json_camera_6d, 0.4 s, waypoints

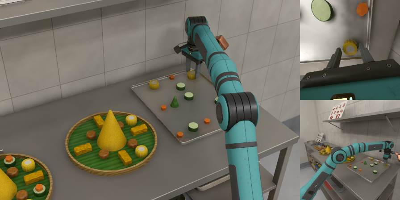R 191 -125 1872, -1 81 58, -59 -48 65, 50. Base. Camera 1023, 2 -81 -58
{"arm": {"position": [0.191, -0.125, 1.872], "rotation": [-0.805, 0.336, -0.489, -0.593, -0.475, 0.650], "gripper": 0.050}, "base": [0.000, 0.000, 0.000]}

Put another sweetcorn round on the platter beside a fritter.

{"arm": {"position": [0.192, -0.118, 1.877], "rotation": [-0.805, 0.333, -0.491, -0.593, -0.481, 0.646], "gripper": 0.046}, "base": [0.000, 0.000, 0.000]}
